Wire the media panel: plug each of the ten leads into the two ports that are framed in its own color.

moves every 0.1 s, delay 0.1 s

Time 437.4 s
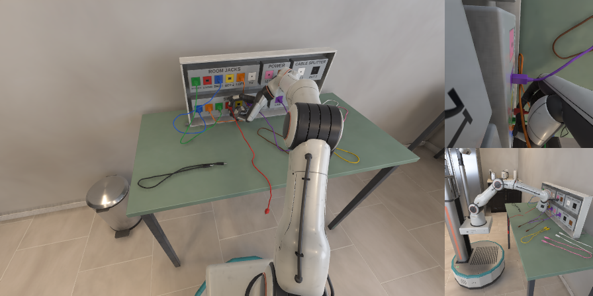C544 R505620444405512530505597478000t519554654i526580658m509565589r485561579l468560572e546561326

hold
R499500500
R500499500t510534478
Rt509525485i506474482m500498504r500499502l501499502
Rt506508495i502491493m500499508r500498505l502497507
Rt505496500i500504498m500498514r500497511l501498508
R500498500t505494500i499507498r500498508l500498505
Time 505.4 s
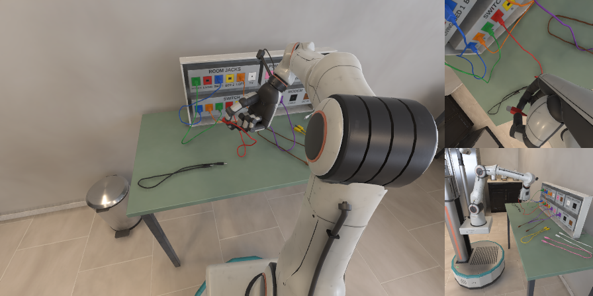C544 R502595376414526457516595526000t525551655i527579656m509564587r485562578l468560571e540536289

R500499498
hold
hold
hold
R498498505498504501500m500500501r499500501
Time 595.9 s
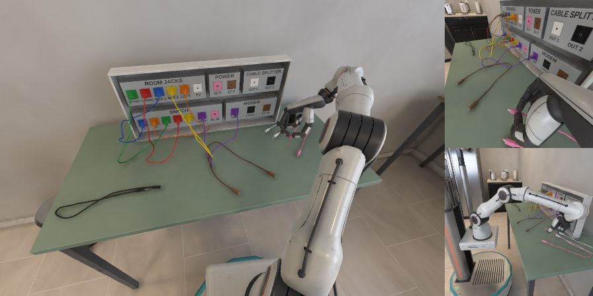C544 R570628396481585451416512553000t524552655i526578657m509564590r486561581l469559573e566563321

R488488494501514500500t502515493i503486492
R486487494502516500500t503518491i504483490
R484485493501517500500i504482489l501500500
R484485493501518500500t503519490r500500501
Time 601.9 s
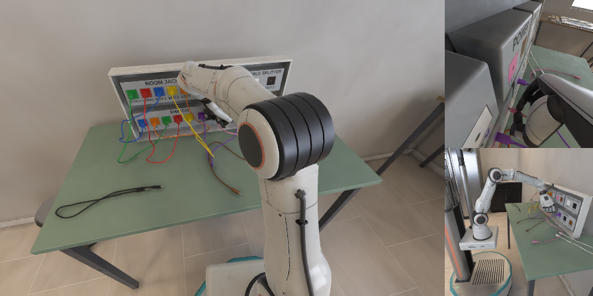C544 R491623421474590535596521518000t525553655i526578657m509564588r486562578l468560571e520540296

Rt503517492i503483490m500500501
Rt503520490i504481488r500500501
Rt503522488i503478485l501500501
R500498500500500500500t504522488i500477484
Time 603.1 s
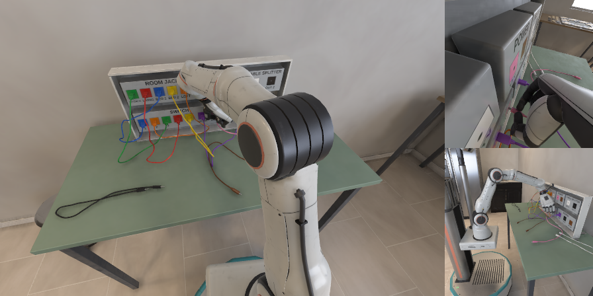C544 R491623421474590535596520518000t524553655i526578657m509565588r486562579l469560572e519540296

R501497500t505521489i504479486m500500499r499500498l500500499
R502500500t504516492i503483489m500501497r499501497l500501498
R502501500t504515493i503484490m500500499r500501498
R501502500t504517491i502481488l501500500
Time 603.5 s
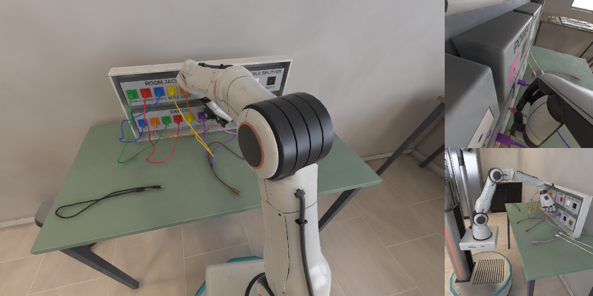C544 R491623421474590535596521518000t525553655i529578657m509565586r485562577l468560570e520540296

R500502500t505520489i501479485m500499502r500499501l501499501
R499502500t505523487i502476483
Rt506526485i504475481l501499501
R501498500t506527484i506474481r500500501
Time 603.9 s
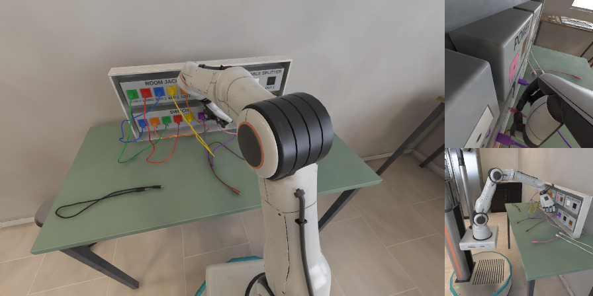C544 R491624422474590535596521518000t525553655i526578657m509564588r486561578l468560571e519541296

R501498500m500500501
hold
hold
hold
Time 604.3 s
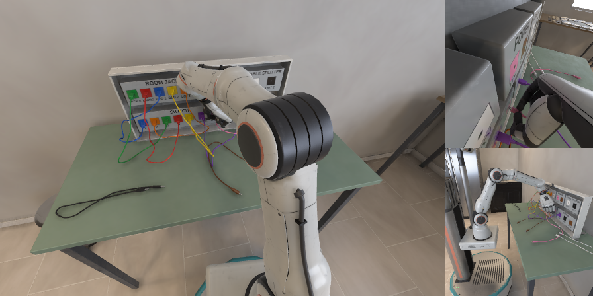C544 R491623422474590535596520518000t526553655i526578657m509564589r486561579l469559572e519541296

hold
R501500499500499500500
R502500498500498500500
R502501498500497500500
R502501498500497500500
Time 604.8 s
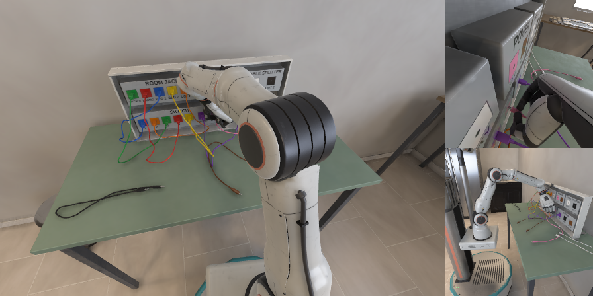C544 R491624421473590535596520521000t526553655i526578657m509564589r486561579l469559572e520540295

R502500498500496500500t504525486i506476483
R501499499501496501500t503521489i505479486m500500498r499501498l500501499
R501499499t503517492i504483489m500501497r499501497l500501498
R501499498500500500500t502513494i503487492l500501499
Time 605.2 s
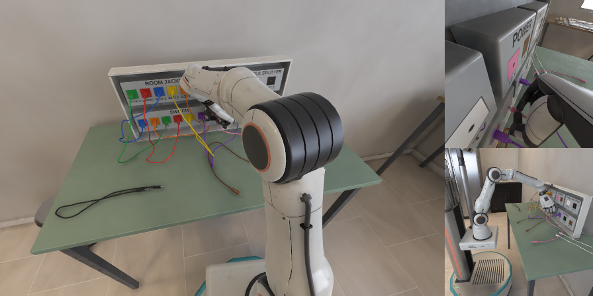C544 R491624421471590534594521526000t526553655i526578657m509564587r485562578l468560571e521539294

R501499499t502512494m501500500r500501500
Rm500499502r500500501l501500501
hold
hold
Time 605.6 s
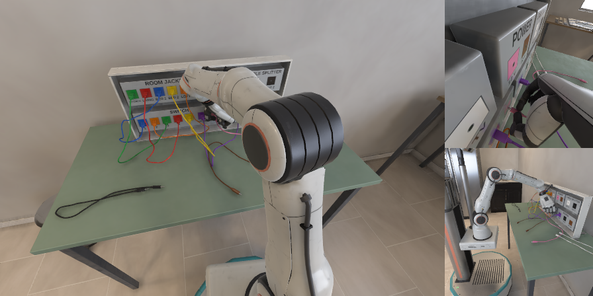C544 R491624421472590534594520526000t526553655i527578657m509564588r485562578l468560571e521539294

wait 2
R502498499m500500501r500500501l501499501
R503498499
R502498500
R501499501
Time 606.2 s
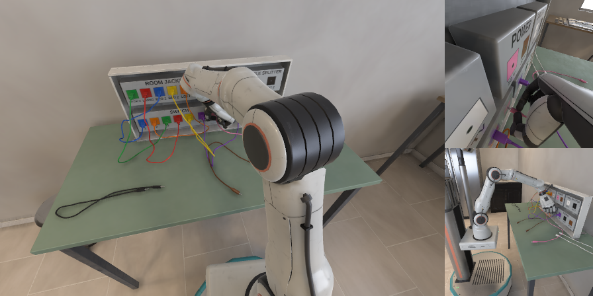C544 R492624421472590534595520526000t526553655i527578657m509564589r486562579l468559572e521539294

R500499502
R500499502
Rt503515493i502484490
Rt504518491i503482488
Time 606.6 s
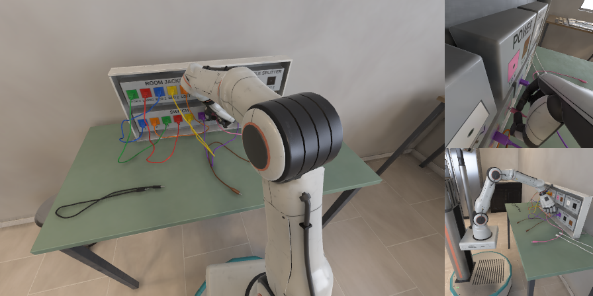C544 R491624422472590534595520525000t525552655i527578657m509564589r486562579l468559572e521540294

Rt504521490i503479486
Rt505523488i505477484
Rt505526486i506475482
Rt505527485i506474481
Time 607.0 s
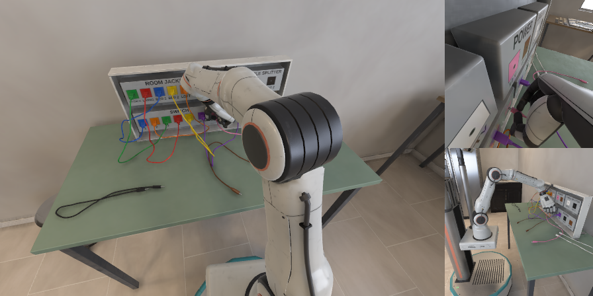C544 R491624422472590534595520526000t525553655i526578657m509564589r486562579l468559572e521539294

R501500500
R502500498
R502499497
R501498497
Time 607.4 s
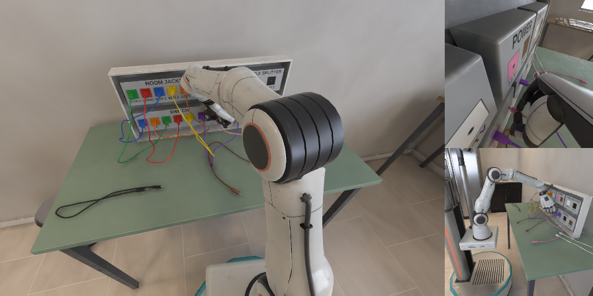C544 R492624421472590534594520526000t526553655i526578657m509564589r486562579l468559572e521539294

R500497498t504524487i505476483
R500498500t503520490i504480486m500501498r500501498l500501499
R500499501t502516492i503483489m500501497r500501497l500501498
R500499502t502512495i502487492m500501498r500501498l500501499
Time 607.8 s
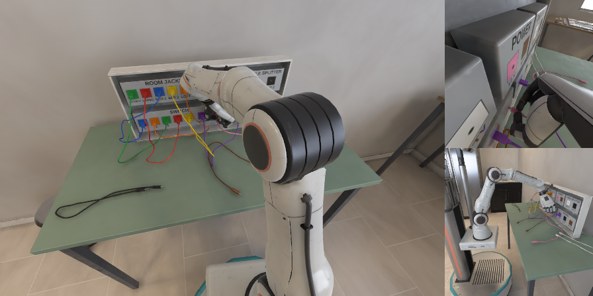C544 R491624421472590534595520526000t526553655i528578657m509565587r486562578l468560571e521539294

Ri501486491
Rt503514494i501484490m500499502r500499501l501499501
R501499500t504517491i504483488l501499502
Rt504520490i505480487r499499501
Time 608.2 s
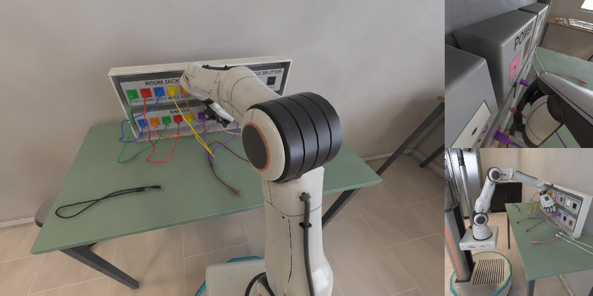C544 R491623422472590534595520526000t526552655i526578657m509564588r486561578l468560571e521540294

Rt504523488i505478485
Rt504525486i506476483
Rt504526486i506475482
R501499500t504527485i506474481
R500498500
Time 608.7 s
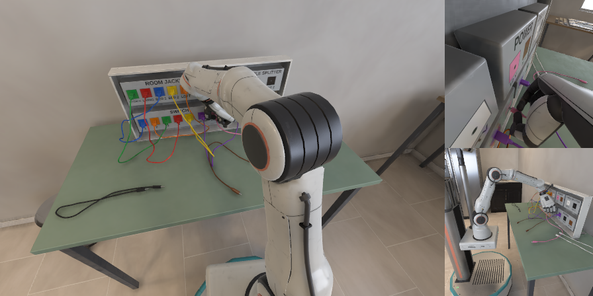C544 R491623422472590534594520526000t526553655i526578657m509564588r485561579l468559572e521539294

hold
R500497500
R500496500
hold
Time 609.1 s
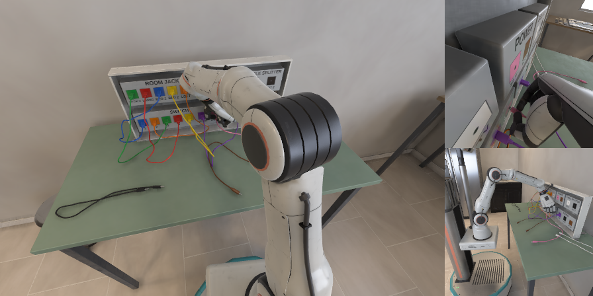C544 R491623422472590534595520526000t526553655i526578657m509564588r485561579l468559572e521540294

R501497500
hold
hold
R500497500
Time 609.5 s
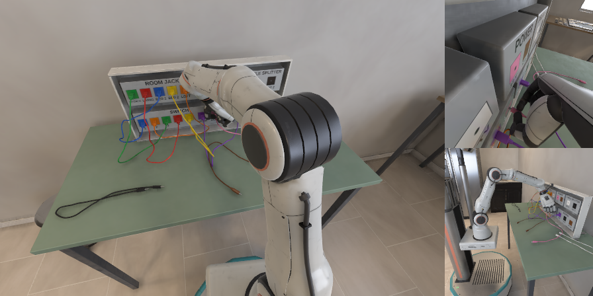C544 R491623422472590533595520525000t526553655i526578657m509564588r485561579l468559572e521540294

hold
hold
R501494501
R502492501
R502491502
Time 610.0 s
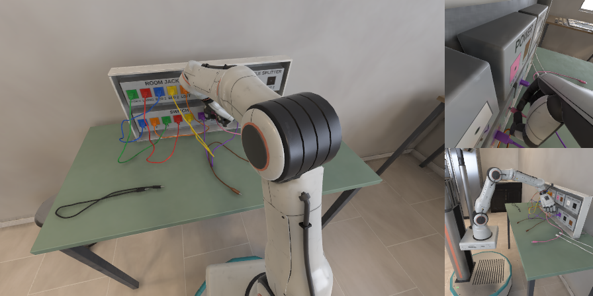C544 R491622422472590533595520525000t525553655i526578657m509564588r485561579l468559572e521540294

R501492502
R501495503
R501498503
R500499503
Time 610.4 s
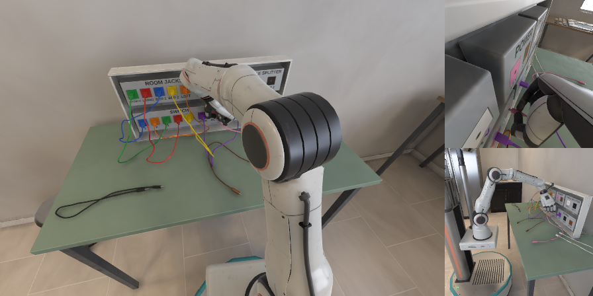C544 R491621422472590533595520525000t524553655i526578657m509564588r485561579l468559572e521540295

R499499503
R498498502
R498497501
R498495502
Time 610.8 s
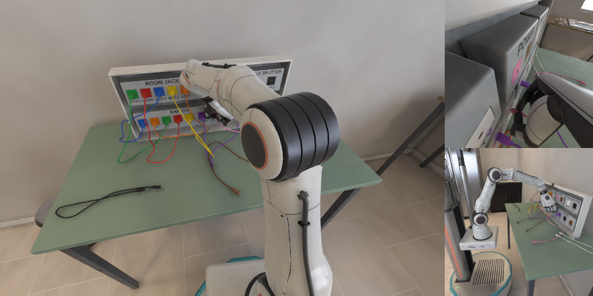C544 R491622423472590533595520525000t524553655i526578657m509564588r485561579l468559572e520540295

R499494502
R500494502
R501495502
R502496502
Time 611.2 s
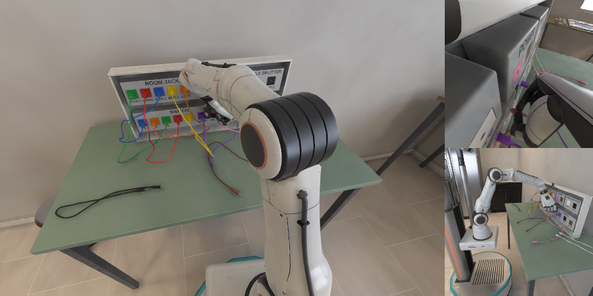C544 R491622423472590533595521525000t524553656i526578658m509564588r485561579l468559572e520540296

R502497502
R500497501
R499498501
hold
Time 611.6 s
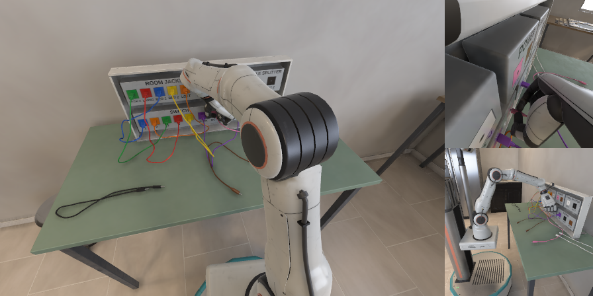C544 R491622423472590533595520525000t524553656i526578657m509564588r485561579l468559572e520540296

R499497501
hold
hold
R500498501502500501500
R500498500504500501500
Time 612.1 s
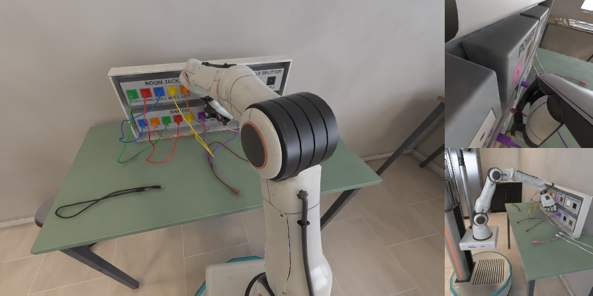C544 R491622423472590534595520525000t524553656i526578657m509564588r485561579l468559572e521540295

R500498500506501501500
R500498500505501501500
R500497501503500501500
hold
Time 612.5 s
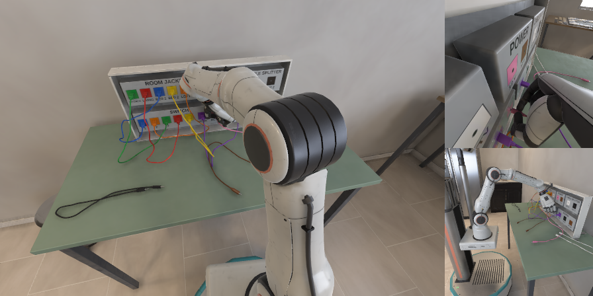C544 R491622423471587540595520526000t524553656i526578657m509564588r485561579l468559572e521539293

hold
hold
R499495502501500500500
R499494503
hold
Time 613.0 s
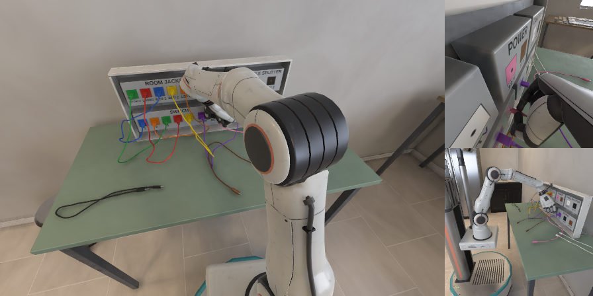C544 R491622423471587540595520525000t524553656i526578658m509564588r485561579l468559572e521539293

R500494504
R501494505
R501496505
R501497504
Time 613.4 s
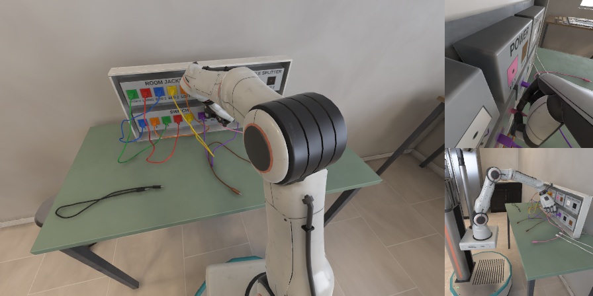C544 R491622424470587540595520525000t524553656i526578657m509564588r485561579l468559572e521539293

R499498504
R497498504
R496497504
R496496504
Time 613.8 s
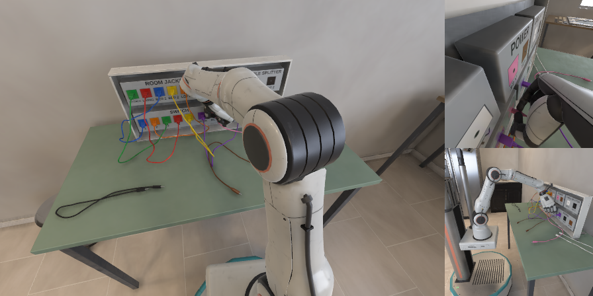C544 R490622424471587540595520525000t524553655i526579657m509564588r485561579l468559572e521539294

R497494504
R499493504t504527483i506474482
R501494505
R502494505
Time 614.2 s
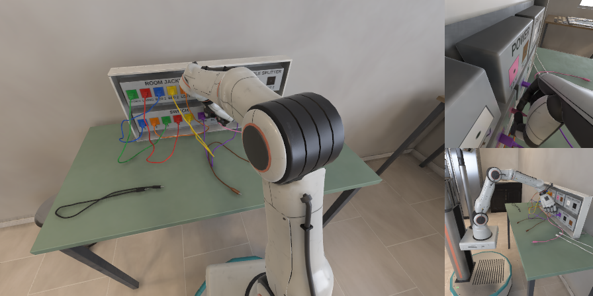C544 R491622424471587540595521525000t523553655i526579658m509564588r485561579l468559572e521539294

R501496504
R499497504
hold
hold
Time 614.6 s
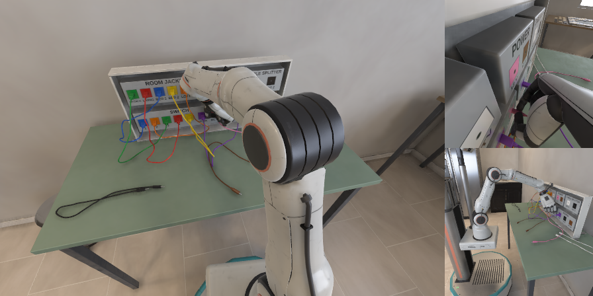C544 R490622425471587540595521525000t523554655i526579658m509564588r485561579l468559572e521539294

R499496505
hold
R500498502
R501499498t505521488i505479486
R501500498t501507496i501492496
Rt500499500i500501500
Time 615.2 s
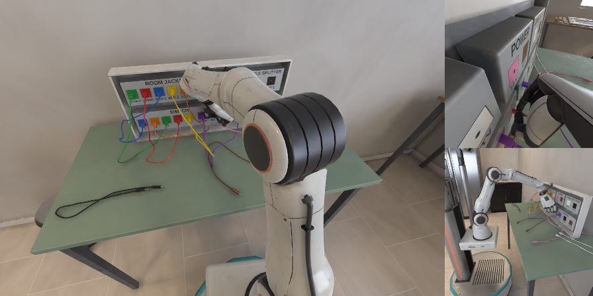C544 R491622424470587540594520526000t523553655i526579658m509564588r485561579l468559572e521539293

R501499498
Rt500498500i500502500
R501500499t500498500i500503500
Rt500494500i499507500m500499503r500499502l500499502
Rt501492499i499509499m500499508
